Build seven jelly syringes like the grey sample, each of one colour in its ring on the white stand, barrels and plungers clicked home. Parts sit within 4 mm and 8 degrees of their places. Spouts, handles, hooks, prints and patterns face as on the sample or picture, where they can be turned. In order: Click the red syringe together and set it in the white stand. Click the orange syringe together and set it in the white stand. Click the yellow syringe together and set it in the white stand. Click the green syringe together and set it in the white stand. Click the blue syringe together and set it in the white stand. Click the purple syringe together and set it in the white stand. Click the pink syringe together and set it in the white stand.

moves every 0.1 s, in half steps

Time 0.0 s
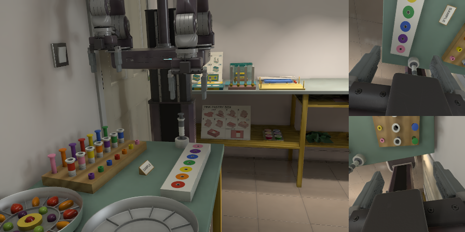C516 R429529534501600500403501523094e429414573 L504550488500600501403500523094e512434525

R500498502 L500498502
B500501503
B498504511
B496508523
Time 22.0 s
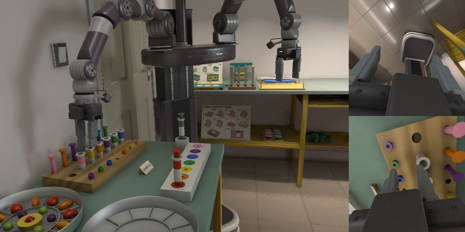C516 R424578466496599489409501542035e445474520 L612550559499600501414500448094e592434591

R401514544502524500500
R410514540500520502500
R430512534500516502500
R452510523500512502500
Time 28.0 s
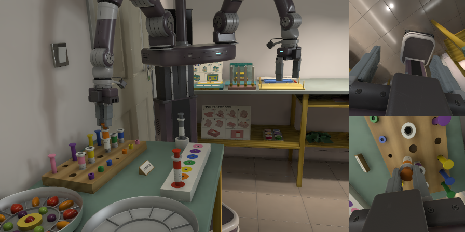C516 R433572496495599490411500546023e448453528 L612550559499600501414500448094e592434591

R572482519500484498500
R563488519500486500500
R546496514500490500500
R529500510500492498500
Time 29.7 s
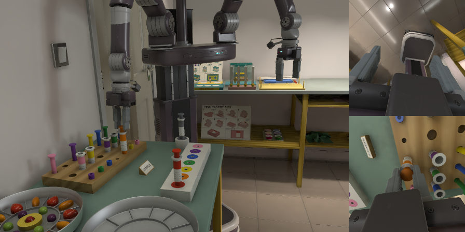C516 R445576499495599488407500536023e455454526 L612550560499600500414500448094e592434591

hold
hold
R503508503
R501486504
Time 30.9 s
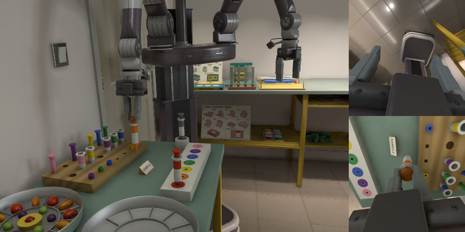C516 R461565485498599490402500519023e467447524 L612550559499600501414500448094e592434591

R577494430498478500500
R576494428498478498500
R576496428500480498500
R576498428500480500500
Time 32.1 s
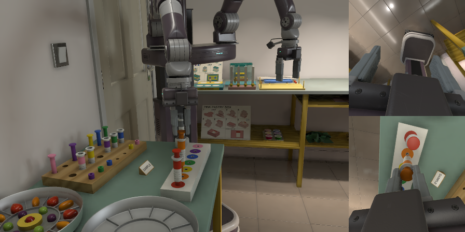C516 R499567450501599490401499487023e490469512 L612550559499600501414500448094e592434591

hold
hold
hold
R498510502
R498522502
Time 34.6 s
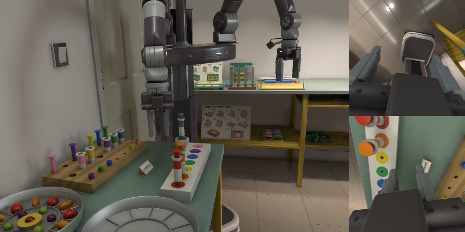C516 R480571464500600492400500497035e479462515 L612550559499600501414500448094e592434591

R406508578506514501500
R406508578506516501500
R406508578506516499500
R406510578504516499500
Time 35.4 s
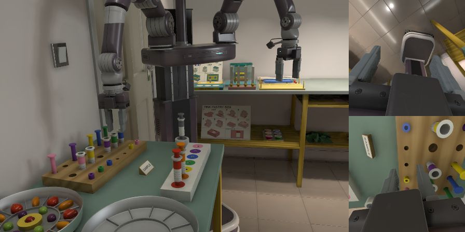C516 R440576494500600498402500521035e452457524 L612550559499600501414500448094e592434591

R405516572504518499500
R407518570502518502500
R411520560502516502500
R421520550502512502500
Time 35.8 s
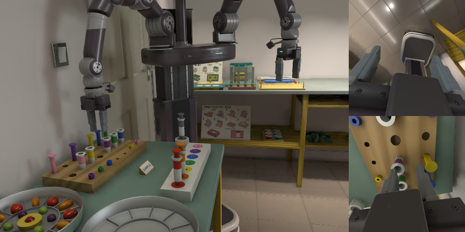C516 R421580507501600500405501532035e437460532 L612550559499600501414500448094e592434591

R442518535500508502500
R462512523
R482506510500502502500
hold
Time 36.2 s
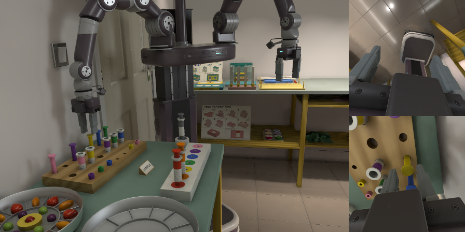C516 R412583512500600500407500536035e431464535 L612550559499600501414500448094e592434591

R500498502
hold
R501500504
R501512504
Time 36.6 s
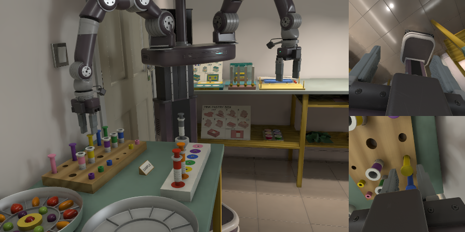C516 R412584512500600500407500536035e431464535 L612550559499600501414500448094e592434591

R501522504
R500518502
R500508502
hold
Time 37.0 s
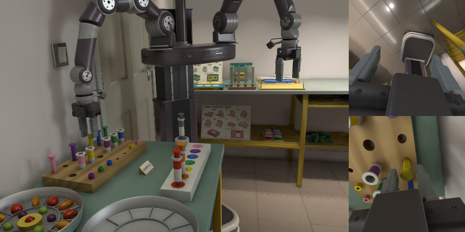C516 R412587512500600501407500536035e431467534 L612550559499600501414500448094e592434591

hold
R501498504500500500481
hold
R500498502
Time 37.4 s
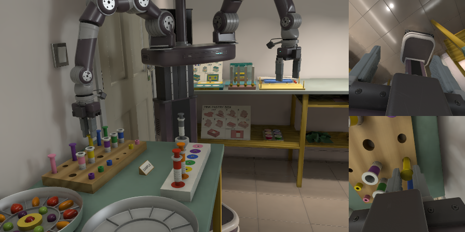C516 R412587512500600501407500536023e431467534 L612550559499600501414500448094e592434591

hold
R500492502498500500493
R500466502
R502440500500500500500
R505434487
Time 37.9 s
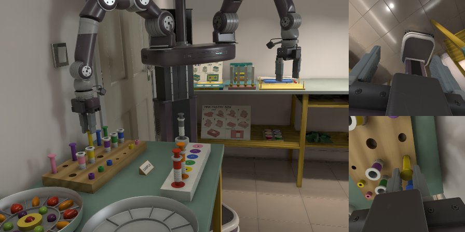C516 R412581512500600500407500536023e432462536 L612550559499600501414500448094e592434591

R510442471
R513446448
R518446431
R520448422
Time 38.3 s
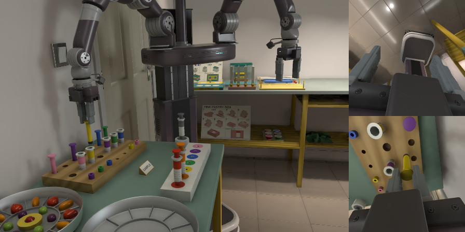C516 R415570502500600500407500536023e437455533 L612550559499600501414500448094e592434591

R522450422
R521462426
R518474435
R513494456
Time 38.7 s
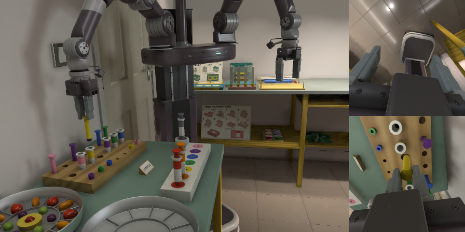C516 R419562486500600501407500536023e443455528 L612550559499600501414500448094e592434591

R507508476
R502508491
hold
hold
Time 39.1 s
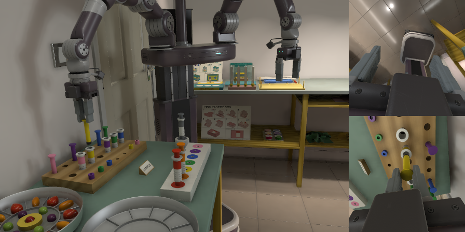C516 R420564482501600500407500536023e444458526 L612550559499600501414500448094e592434591

hold
R501498504
hold
R500506502
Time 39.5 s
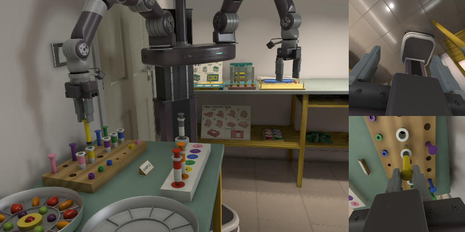C516 R420564482501600500407500536023e444458526 L612550559499600501414500448094e592434591

R500516502
R502532502
R503548503
R502564502
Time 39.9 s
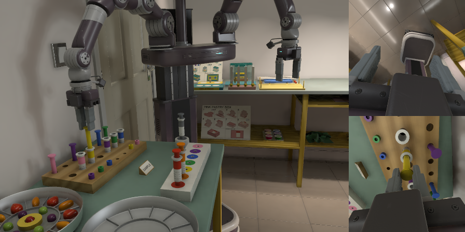C516 R420570482501600501407500536023e443463524 L612550559499600501414500448094e592434591

R500576502
R500574502
R503558503
R503538503
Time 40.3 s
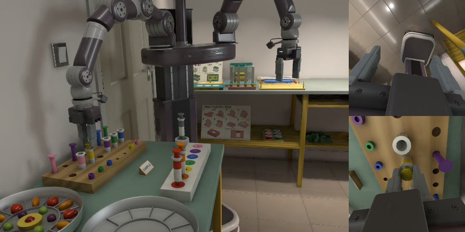C516 R420584481500600500407500536023e442475522 L612550559499600501414500448094e592434591

R506536509
R506540511
hold
hold
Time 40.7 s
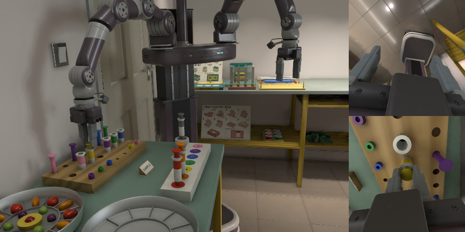C516 R420584482499600498407499536023e442476522 L613550560499600500414499448094e592434591

hold
hold
R504514507
R501488506
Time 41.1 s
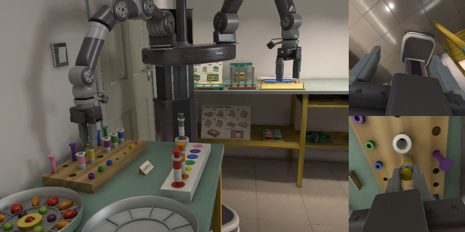C516 R421584482499600499407500536023e442475522 L612550560499600500414500448094e592434591

R500460500
R503436503
R519438522
R540452542
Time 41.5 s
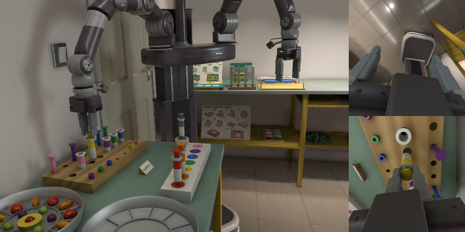C516 R422575483500600500407500536023e443465524 L612550559500600501414500448094e592434591

R560466559500500500500
R573476570
R581484579
R583488580
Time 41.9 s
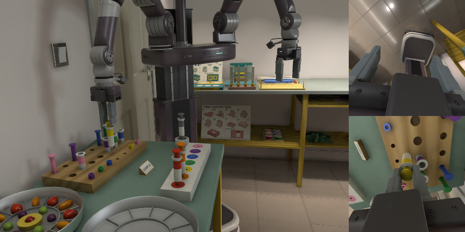C516 R437570498499600500407500536023e450452528 L612550559499600501414500448094e592434591

R576490576
R568496567
R547502547
R529506530
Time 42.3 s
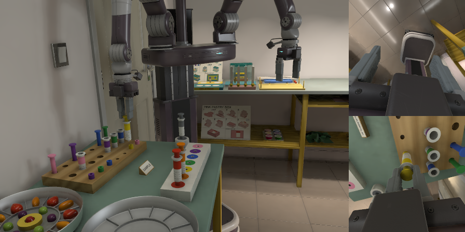C516 R449570510500600500407500536023e456447531 L612550559499600501414500448094e592434591

R514506515
R505502505498500500500
hold
hold
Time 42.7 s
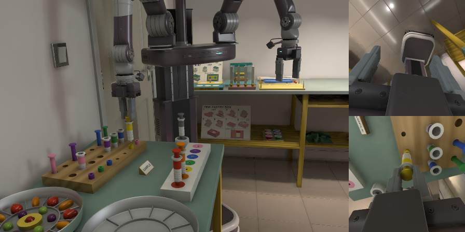C516 R450571511499600499407500536023e457447531 L612550559499600501414500448094e592434591

R499510504
R498522502
R498524502
R500522502
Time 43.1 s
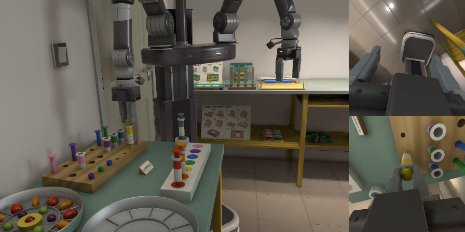C516 R450575511499600500407500536023e456450529 L612550559499600501414500448094e592434591

R501520504
R501524504
R501530504
R500534502
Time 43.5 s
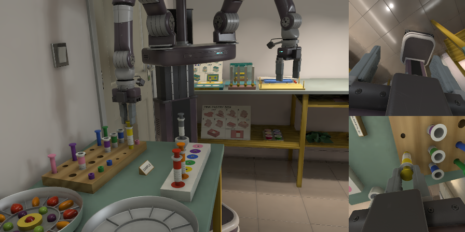C516 R450576511499600499407499536023e456452529 L612550560499600500414500448094e592434591

R500534502
hold
hold
R501506506
